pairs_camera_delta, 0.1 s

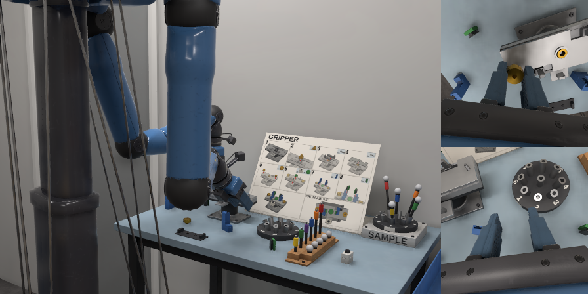R 65 170 1524, 47 61 64, 73 14 -67, 41. L -29 115 1741, -1 98 19, 47 17 -87, 24. Base. Camera 549, 1 -98 -18

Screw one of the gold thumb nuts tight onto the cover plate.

R: position x=-1 y=+0 z=+0 | L: position x=-1 y=+2 z=+0 rotation rx=-0.2 ry=+0.1 rz=+0.2 grip=-11 | base forward=+0 left=+0 turn_left=+0.0
